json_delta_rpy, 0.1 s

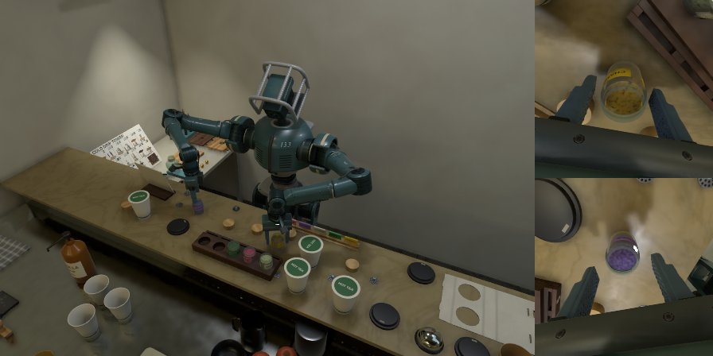R 396 -245 99, -1 0 -100, -87 -49 1, 64. L 440 174 47, -1 0 -100, 50 -87 -1, 64. Base. Camera 1341 615 1063, -72 -38 -58, -46 89 -2

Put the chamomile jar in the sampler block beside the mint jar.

{"left": {"position": {"x": 0.1, "y": 0.0, "z": -0.3}, "grip": 0.35}}
